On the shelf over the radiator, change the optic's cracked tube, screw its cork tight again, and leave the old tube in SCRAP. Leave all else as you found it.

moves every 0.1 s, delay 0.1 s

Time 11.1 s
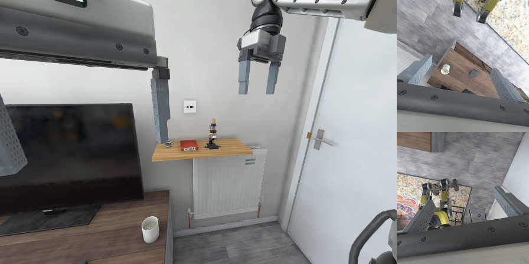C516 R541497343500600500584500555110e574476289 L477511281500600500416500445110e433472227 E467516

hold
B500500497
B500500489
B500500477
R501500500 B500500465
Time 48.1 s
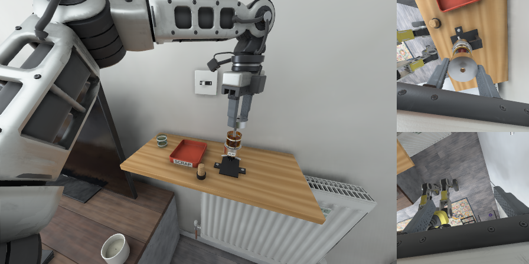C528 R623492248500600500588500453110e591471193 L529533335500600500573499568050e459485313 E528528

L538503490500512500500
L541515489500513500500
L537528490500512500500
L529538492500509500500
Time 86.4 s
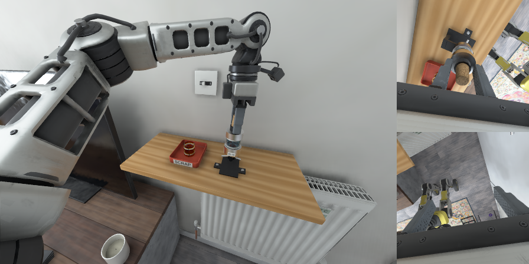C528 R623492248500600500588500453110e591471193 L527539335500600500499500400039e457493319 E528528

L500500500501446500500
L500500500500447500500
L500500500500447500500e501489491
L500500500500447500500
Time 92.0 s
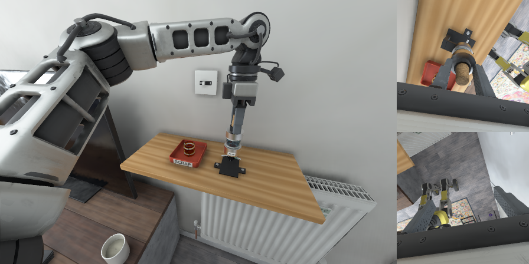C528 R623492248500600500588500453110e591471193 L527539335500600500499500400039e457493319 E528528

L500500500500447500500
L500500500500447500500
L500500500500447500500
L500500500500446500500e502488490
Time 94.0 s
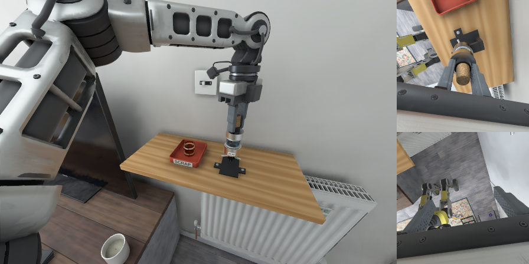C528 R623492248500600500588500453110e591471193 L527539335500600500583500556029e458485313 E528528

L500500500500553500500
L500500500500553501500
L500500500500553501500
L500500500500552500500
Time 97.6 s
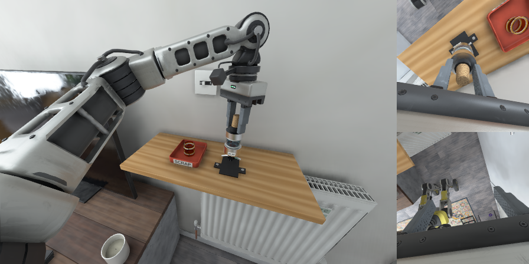C528 R623492248500600500588500453110e591471193 L527539335500600500458500591052e459506325 E528528

hold
L500499500
L500494500
L500486500
L500474500
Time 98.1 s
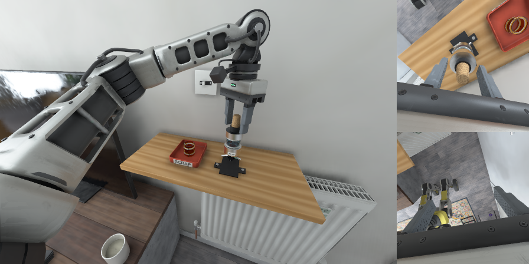C528 R623492248500600500588500453110e591471193 L527537335500600500458500591056e459506325 E528528

L499466499e505476488
L494468496500495500500e498475488
L487475493501488500500e489479490
L476485488500478500500e475481490
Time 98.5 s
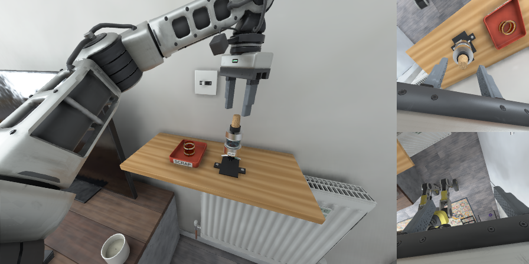C528 R623492248500600500588500453110e591471193 L525524334500600500453500588056e460498321 E528528

L468491482500470500500e463480487
L464494479500467500500e460484488
L466495480500468500500e463491490
L474497485499475500500e473496492
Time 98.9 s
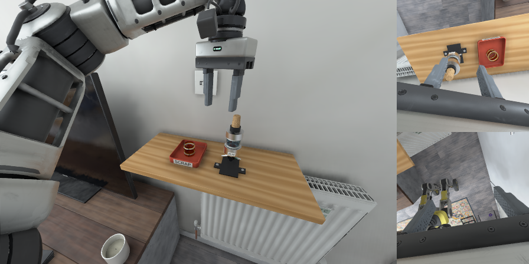C528 R623492248500600500588500453110e591471193 L512520326500600501420500560056e446490316 E528528

L484498491499484500500
L493499496
L498499498500498500500
hold
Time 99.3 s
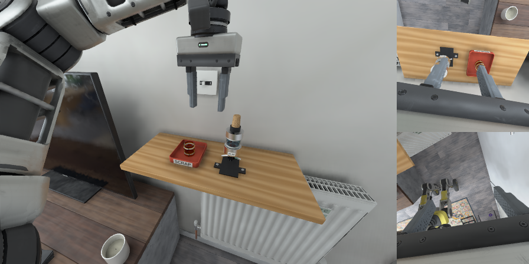C528 R623492248500600500588500453110e591471193 L505519322500600500409500542056e438488314 E528528

hold
hold
hold
hold
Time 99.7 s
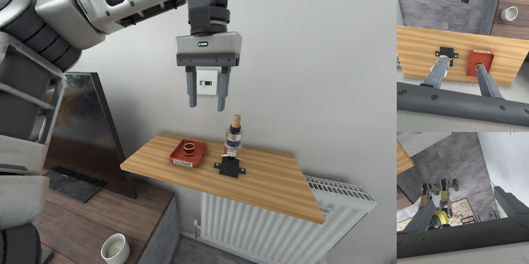C528 R623492248500600500588500453110e591471193 L505519322500600500409500542056e438488314 E528528

hold
hold
hold
hold
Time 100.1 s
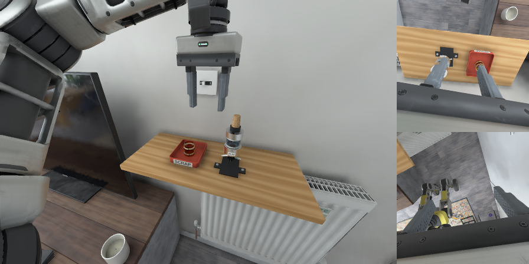C528 R623492248500600500588500453110e591471193 L505519322500600500409500542056e438488314 E528528

done
